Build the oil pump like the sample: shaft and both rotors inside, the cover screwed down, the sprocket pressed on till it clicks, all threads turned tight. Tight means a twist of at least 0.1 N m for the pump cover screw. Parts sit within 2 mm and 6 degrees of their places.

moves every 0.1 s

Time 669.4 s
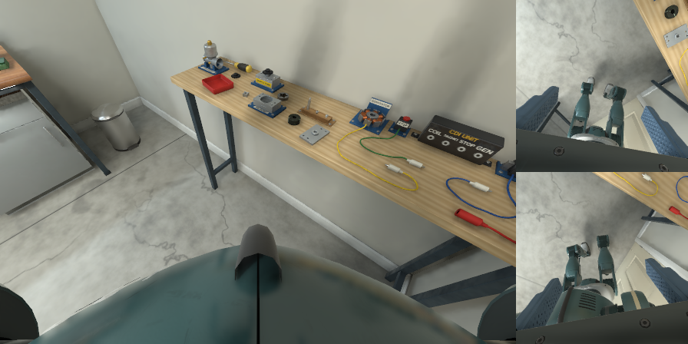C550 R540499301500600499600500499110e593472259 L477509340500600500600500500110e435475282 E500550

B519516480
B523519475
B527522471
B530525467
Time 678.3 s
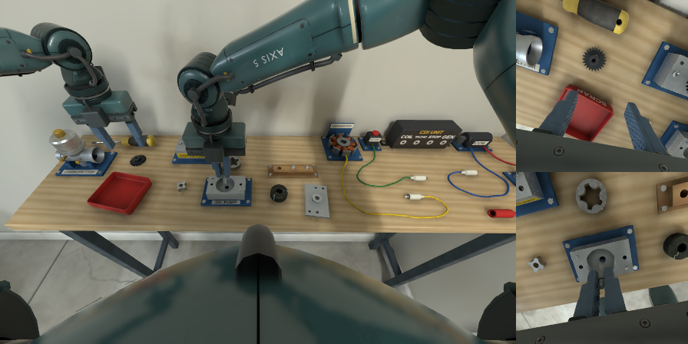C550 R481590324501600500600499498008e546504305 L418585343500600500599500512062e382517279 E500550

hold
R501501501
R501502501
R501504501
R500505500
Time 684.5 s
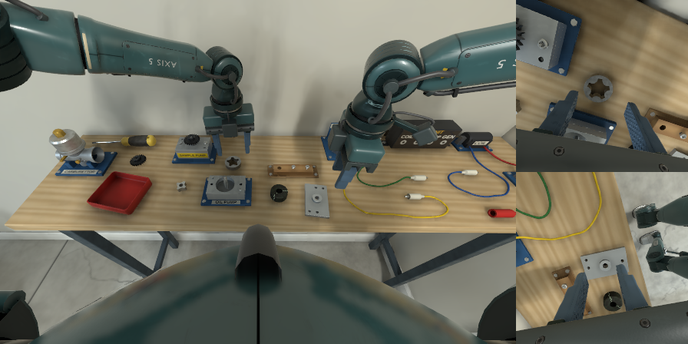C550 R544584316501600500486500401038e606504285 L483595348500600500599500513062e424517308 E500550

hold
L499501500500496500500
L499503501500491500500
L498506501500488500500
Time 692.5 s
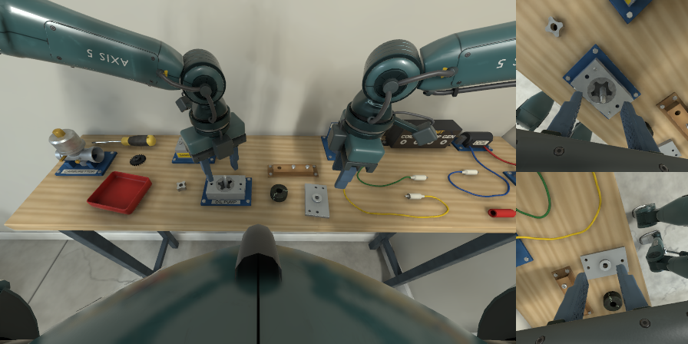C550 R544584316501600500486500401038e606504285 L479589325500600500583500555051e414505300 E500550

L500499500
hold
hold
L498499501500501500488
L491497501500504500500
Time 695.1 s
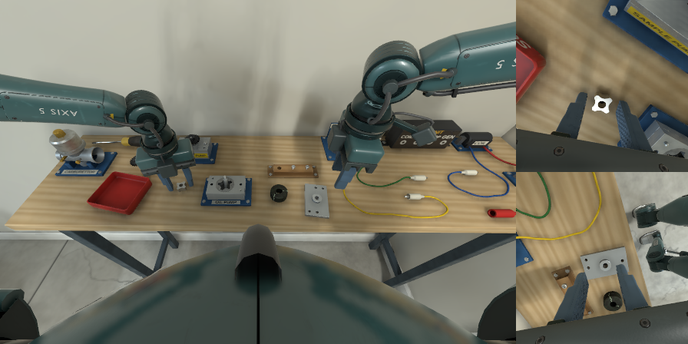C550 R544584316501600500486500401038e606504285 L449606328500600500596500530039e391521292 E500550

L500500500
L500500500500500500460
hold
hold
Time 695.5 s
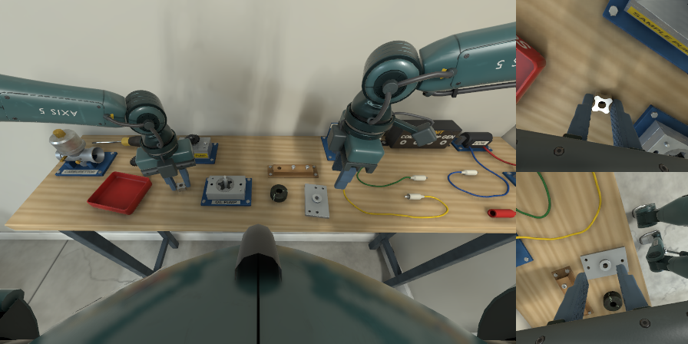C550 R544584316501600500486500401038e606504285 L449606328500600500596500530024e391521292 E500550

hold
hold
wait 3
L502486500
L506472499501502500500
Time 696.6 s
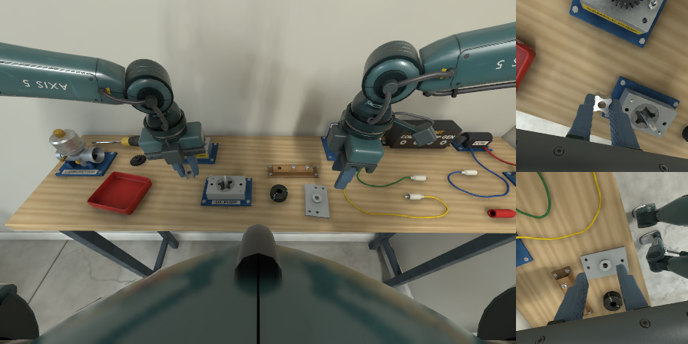C550 R544584316501600500486500401038e606504285 L461591327500600508599499513021e396514293 E500550

L540488495508516500500e527485513
L538492495508516500500
L531499496506513500500
L521504498504508500500
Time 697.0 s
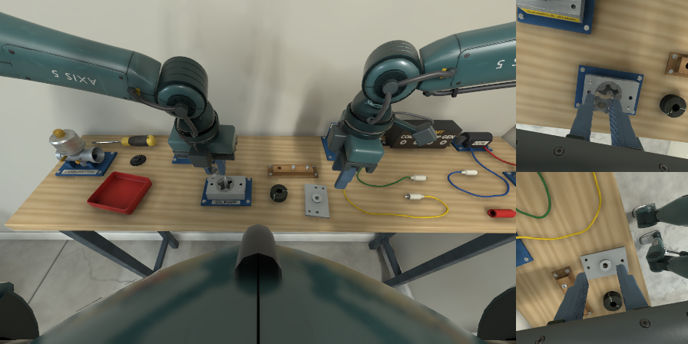C550 R544584316501600500486500401038e606504285 L477587325502598519600500491021e407509299 E500550

L510504499502504500500
L503502499
hold
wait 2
L500501501
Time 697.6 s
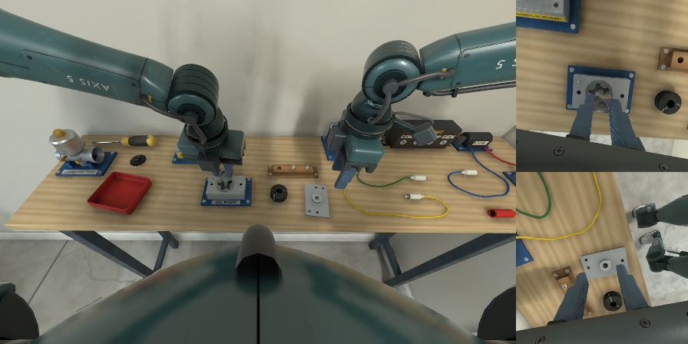C550 R544584316501600500486500401038e606504285 L480588324503598521599500487021e409509300 E500550

hold
L500503500
L500505500
L500506500
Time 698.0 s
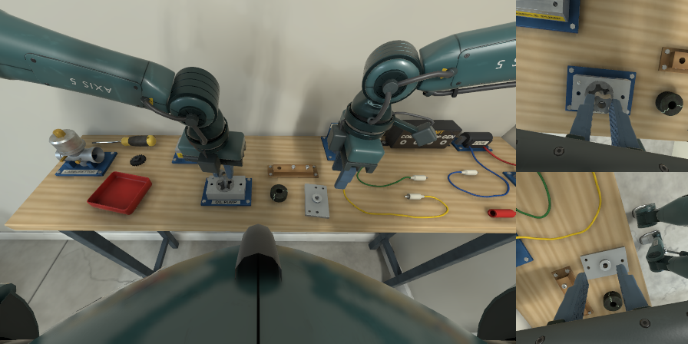C550 R544584316501600500486500401038e606504285 L480590324502598521599500487021e409510300 E500550

L500505500
L500505499
L500506499
L500506500499499500500
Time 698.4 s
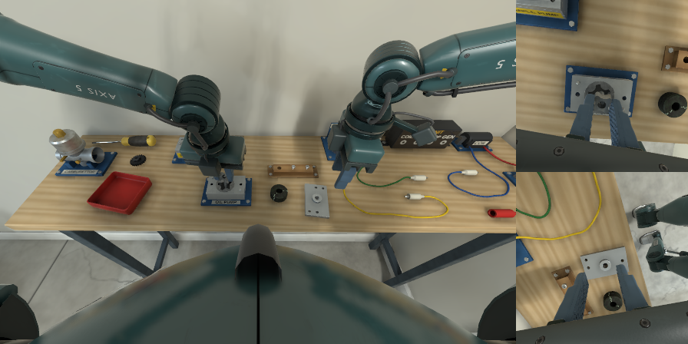C550 R544584316501600500486500401038e606504285 L480592324502598521599500487021e410511301 E500550

L500504501494499501500
L500503501489500501500
L500503501487500501500
L500503501488500502500
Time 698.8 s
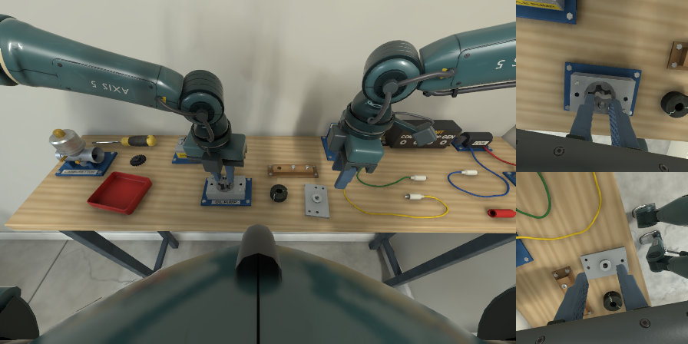C550 R544584316501600500486500401038e606504285 L480594325501600507599500488021e411514303 E500550

L501503501492500501500
L501504501
L500505500
L499506500
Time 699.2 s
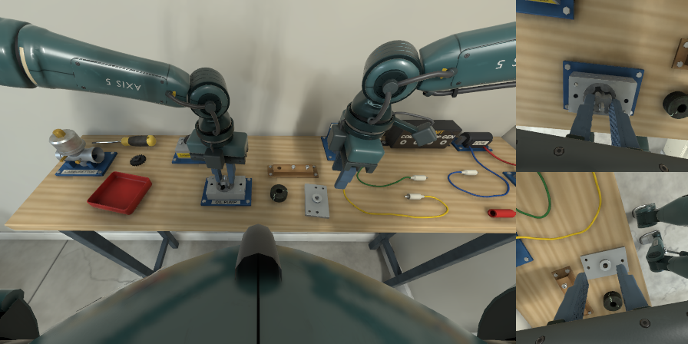C550 R544584316501600500486500401038e606504285 L480595325500600500599500488021e412516304 E500550

L499506500
L500506500
L500506500
L500505500
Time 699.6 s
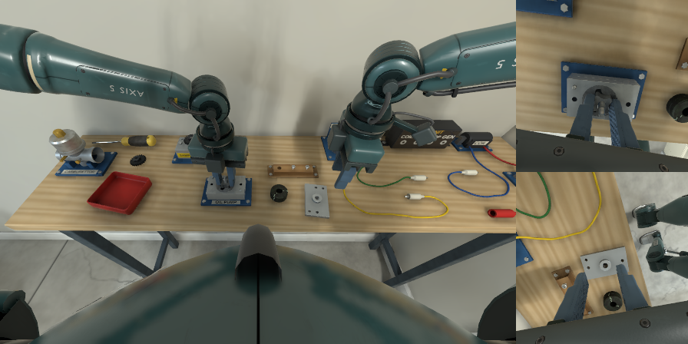C550 R544584316501600500486500401038e606504285 L480598325500600500599500488021e413518305 E500550

hold
hold
L500500500500500500510
L500500500500500500507
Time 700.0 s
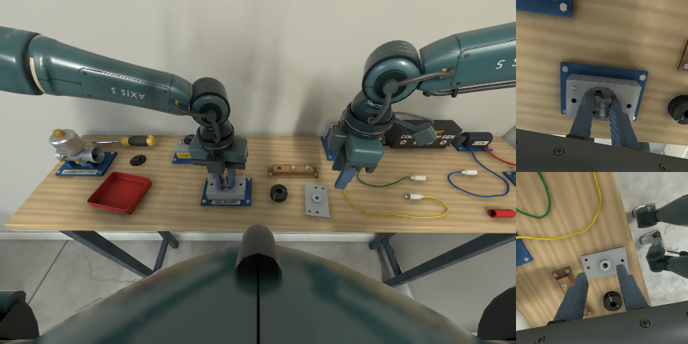C550 R544584316501600500486500401038e606504285 L480599325500600500599500488022e413518305 E500550

hold
hold
hold
L500493500e500493498
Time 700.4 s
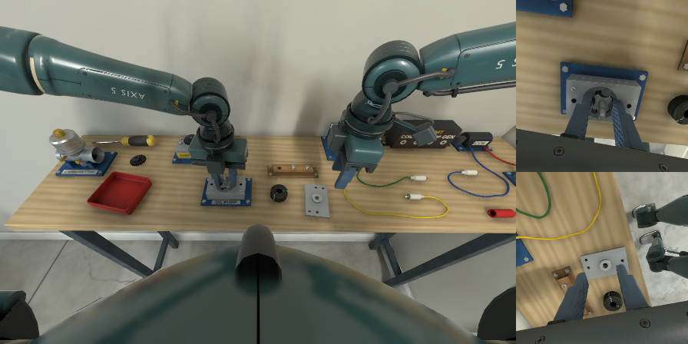C550 R544584316501600500486500401038e606504285 L480599325500600500599500488028e413518305 E500550

L500483500
L500477500
L500478500
L500484500
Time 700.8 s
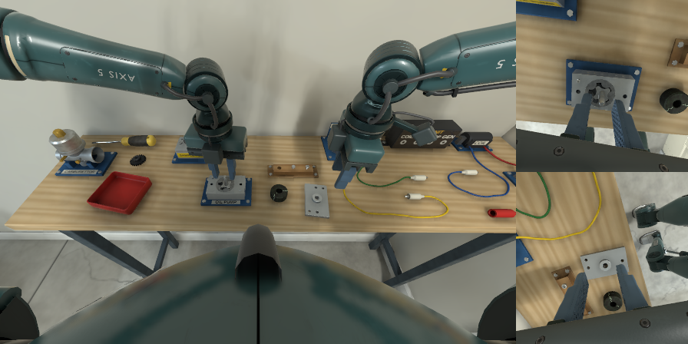C550 R544584316501600500486500401038e606504285 L480591325500600500599500488028e412513303 E500550

L500492501
hold
L500500500
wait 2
R499502500 L498500501500500500506
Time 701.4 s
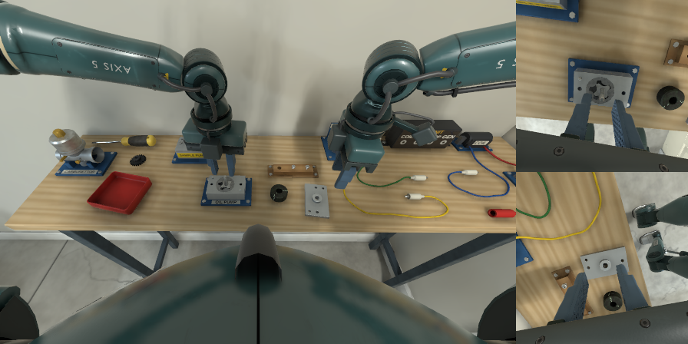C550 R544584316501600500486500401038e606504285 L480589325500600500599500488028e411512302 E500550

R495513501 L488499505
R491524501 L475498510500499500500
R489527500 L462500515500498500500e474502486
R490524500 L455504518500498500500e471504484
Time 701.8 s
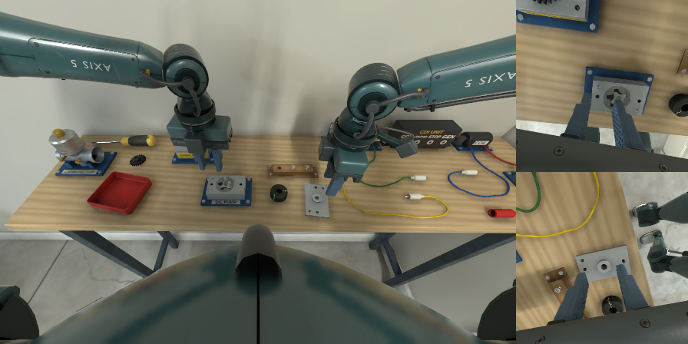C550 R541591316501600500486500401038e603507290 L472588328500600500599500489028e404513299 E500550

R494514500 L452506519500498500500e471508483
R498505500 L451507519500497500500e474509483
L451507520500497501500
L451506520501498501500
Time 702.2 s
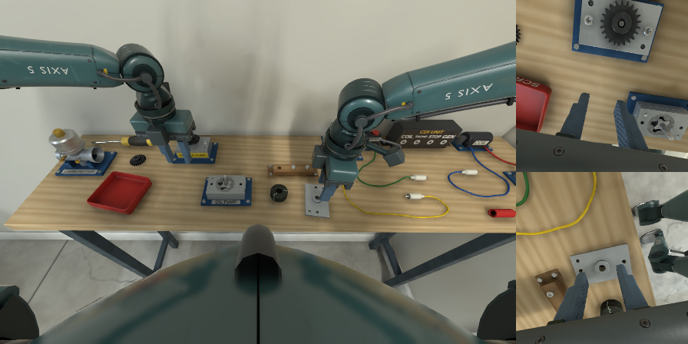C550 R539596316501600500486500401038e601508292 L448591337500600500600500493034e392517291 E500550

L451507519500498500500
L450507520500497500500
L451507520
L453506519500498501500e492506493
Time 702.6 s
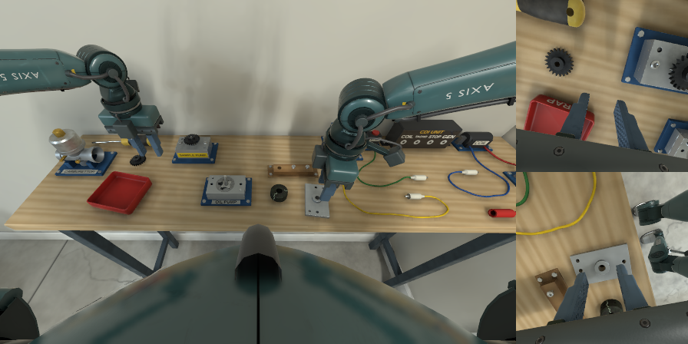C550 R539596316501600500486500401038e601508292 L427594346501600500600499496034e385522286 E500550

L462505516500498501500e496503496
L472504511e498501498
L485502506500499500500e498502498
L495500502
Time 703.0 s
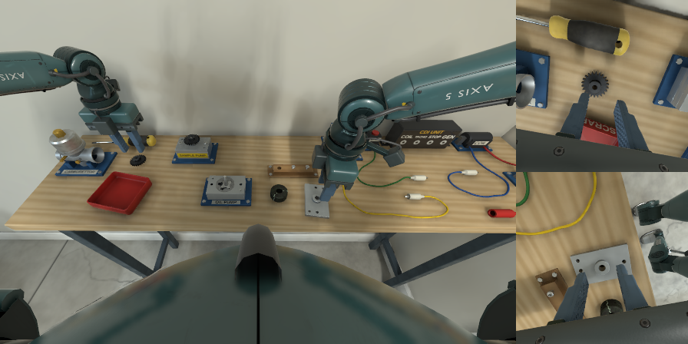C550 R539597316501600500486500401038e601508292 L414596351500600499600500499034e384523285 E500550

hold
hold
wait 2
L501500500
hold
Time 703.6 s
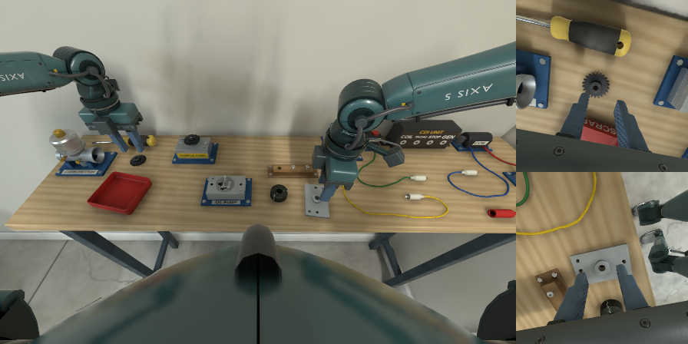C550 R539597316501600500486500401038e601508292 L414596351500600499600500499034e384523285 E500550

L501500500
hold
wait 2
R497510501e498510506
R495521502e496520511
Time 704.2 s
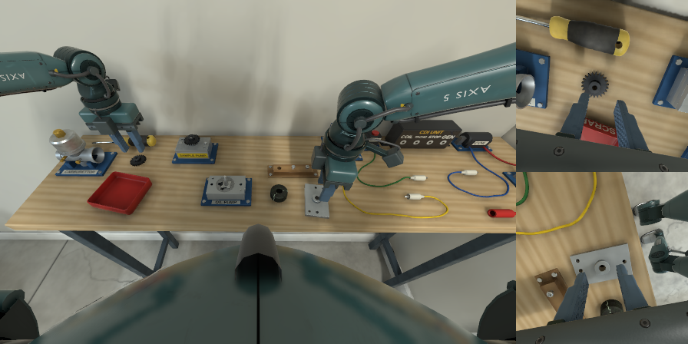C550 R539598317501600500486500401038e601510293 L414596351500600499600500499034e384523285 E500550

R497523502e498518509
R499519501
R499511500
R499504500
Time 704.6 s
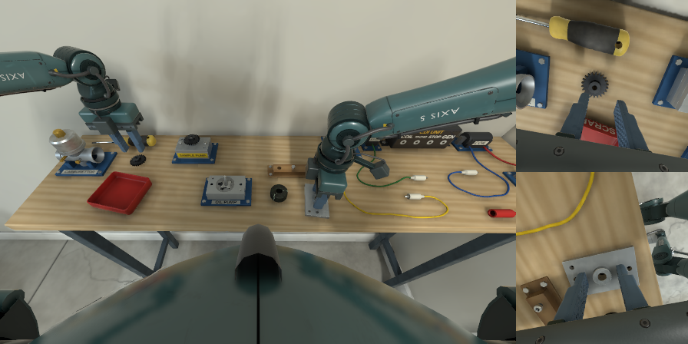C550 R538606317501600500486500401038e599516296 L414596351500600499600500499034e384523285 E500550

hold
hold
R500500500500500500462
hold
hold
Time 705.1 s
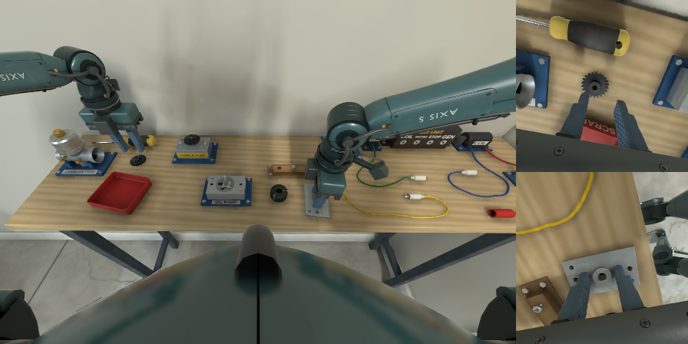C550 R538606317501600500486500401029e599516297 L414596351500600499600500499034e384523285 E500550

hold
hold
hold
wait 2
R499487500500499500500
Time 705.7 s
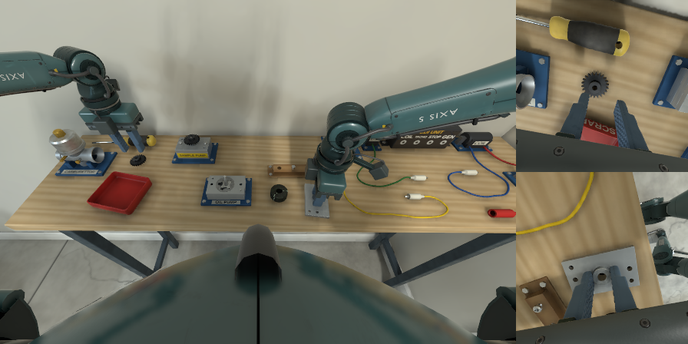C550 R537606317501600500486500401023e599516297 L414596351500600499600500499034e384523285 E500550

R497474500500496499500
R490472501501491499500
R483477502501485498500
R480482503502482498500
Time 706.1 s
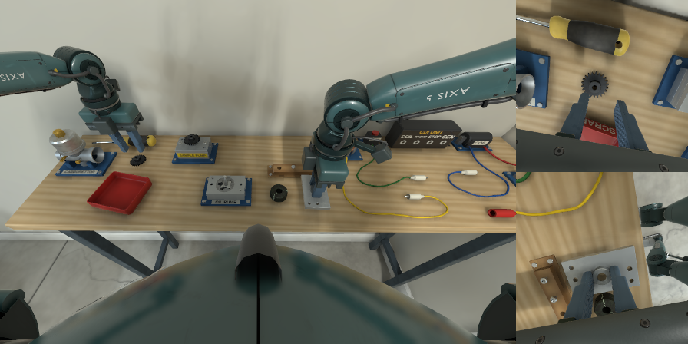C550 R535597317502600501495501400023e597511296 L414596351500600499600500499034e384523285 E500550

R479487502502482498500
R480491501502483498500
R480493502501483498500e480494508
R480495503501482498500e480494507
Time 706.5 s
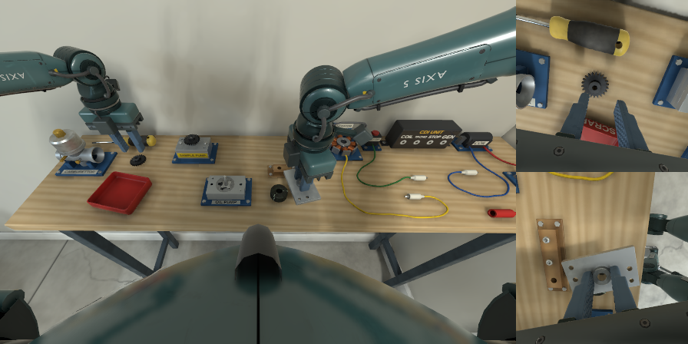C550 R526592318505600505522503403023e589508300 L414596351500600499600500499034e384523285 E500550

R479495502502482498500
R480495502502482498500
R481495502502483498500
R480496503502483499500
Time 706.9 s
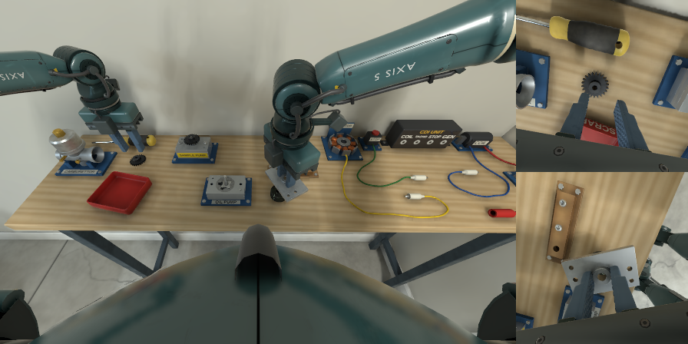C550 R516589320507599509551504414023e580507303 L414596351500600499600500499034e384523285 E500550

R479496502502482498500
R480496502502482498500
R480495502502482498500
R480495502502483498500
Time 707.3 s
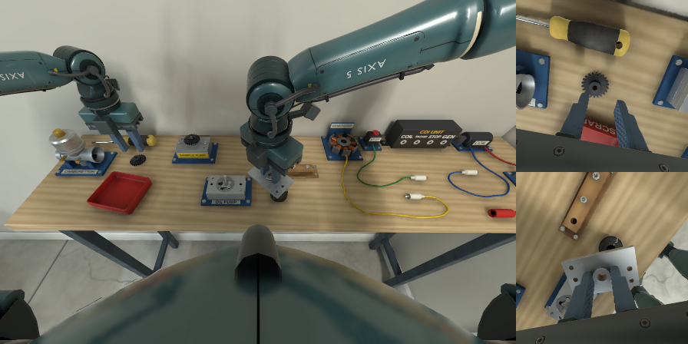C550 R507587321507599513572504431023e573507305 L414596351500600499600500499034e384523285 E500550

R480495502502483498500
R479496502502482498500
R479496503502482498500
R480496503502483498500e483498501
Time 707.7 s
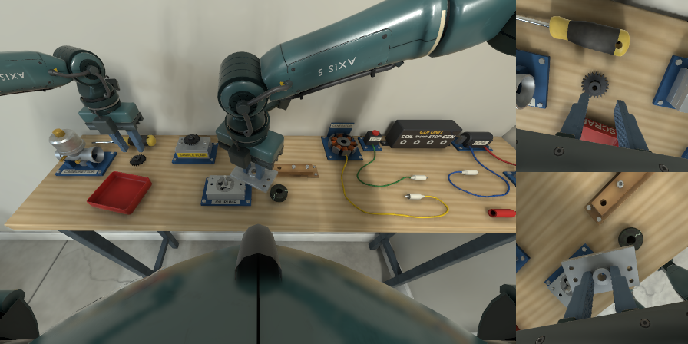C550 R498585322506598517588503453023e565507306 L414596351500600499600500499034e384523285 E500550

R480496502501483499500e484498501
R479497502501482499500
R479499502502482498500
R480501502502483498500
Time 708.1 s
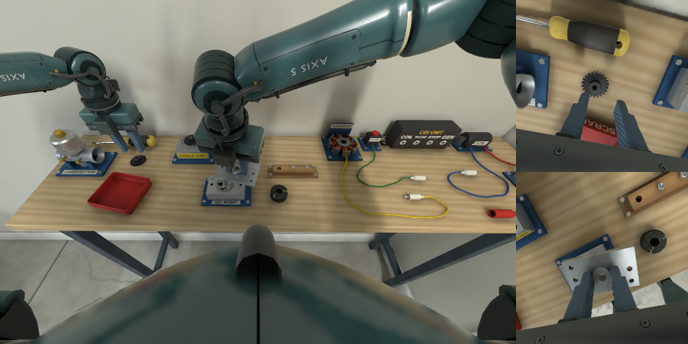C550 R489585323504598521598501478023e557508307 L414596351500600499600500499034e384524285 E500550

R481503502502484498500
R485508501502487499500
R490511501501491499500
R495508501500495500500
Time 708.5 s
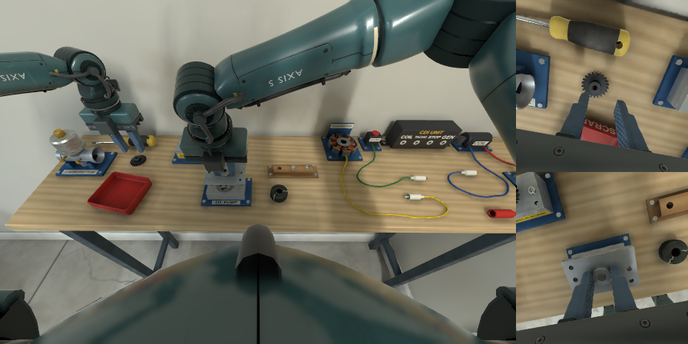C550 R482588324502597523600499498023e552510308 L414596351500600499600500499034e384523285 E500550

R498503500
hold
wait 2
R500500500
R500501500500501500500
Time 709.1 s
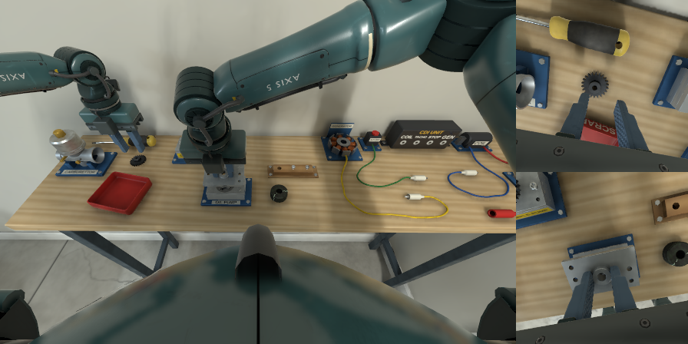C550 R482589324501597523600499499023e552511308 L414596351500600499600500499034e384523285 E500550

R500502501
R500504501
R500505500
R500505499
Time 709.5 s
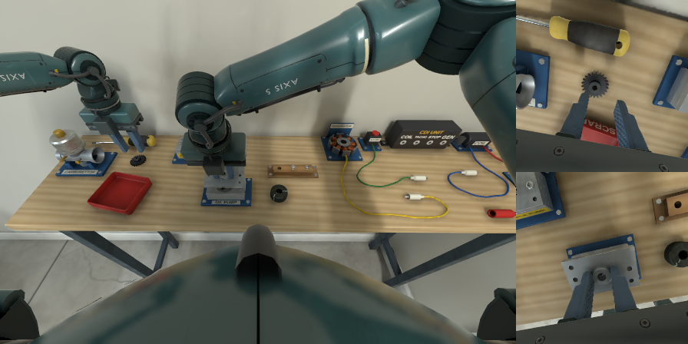C550 R482591324501597523600499498023e551512308 L414596351500600499600500499034e384523285 E500550

R500505499
R500505499
R500505500
R500505501497501500500
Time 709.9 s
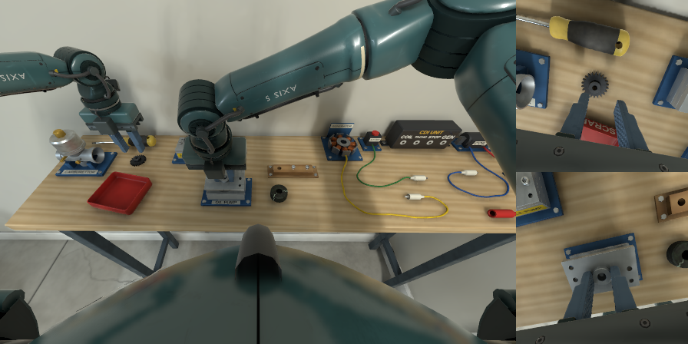C550 R482593324501597523600499498023e551513309 L414596351500600499600500499034e384523285 E500550

R500504501491501500500
R500503501486500500500
R500502502485500500500
R500503501488500500500
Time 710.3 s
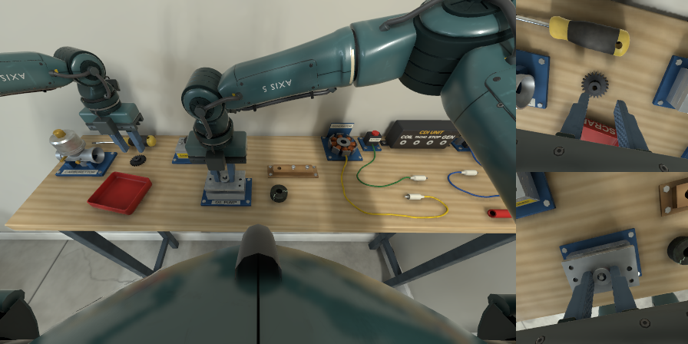C550 R482595324501600505600499498023e552519310 L414596351500600499600500499034e384523285 E500550

R500503500
R500504500
R500505500
R500506500
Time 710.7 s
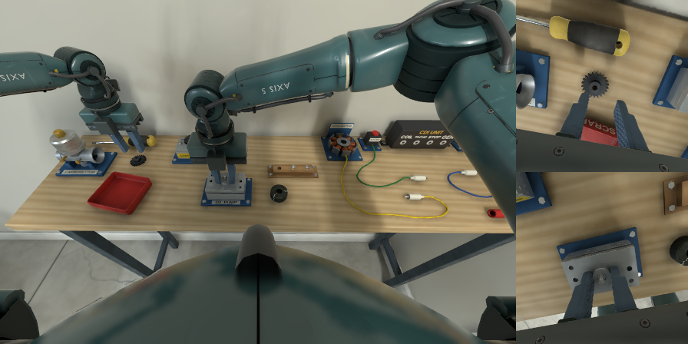C550 R482597325501600500600499498023e552521311 L414596351500600499600500499034e384523285 E500550

R500505500
R500503500
hold
hold
R500501500500500500510
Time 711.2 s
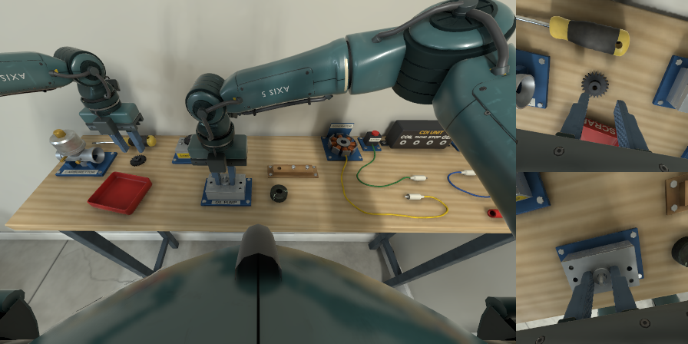C550 R482598325501600500600499498023e552522311 L414596351500600499600500499034e384523285 E500550

R500501500500500500508
hold
hold
R500496500
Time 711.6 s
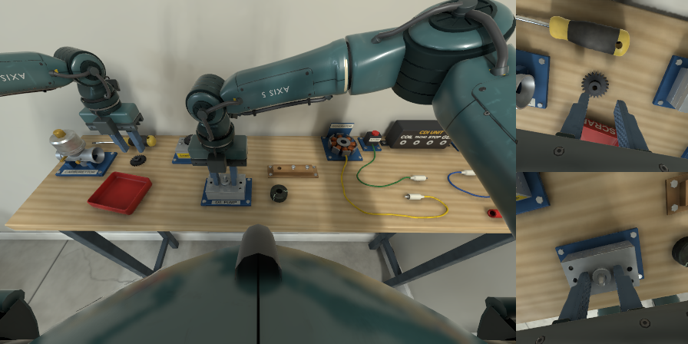C550 R482598325501600500600499498031e552522311 L414596351500600499600500499034e384523285 E500550

R500487500
R500481501
R500481500
R500486500
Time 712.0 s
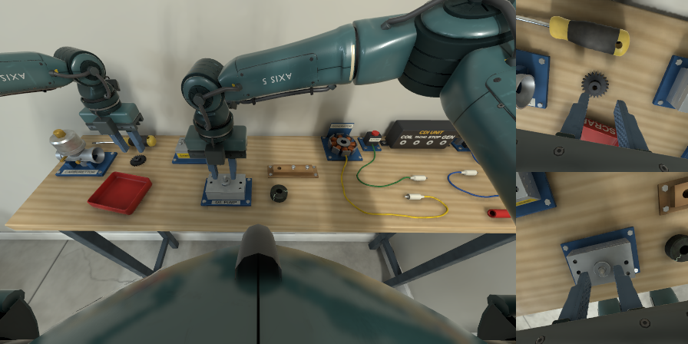C550 R482593325501600500600499498031e552519311 L414596351500600499600500499034e384524285 E500550

R500493500
R500498500
hold
hold
R511496505500500500488
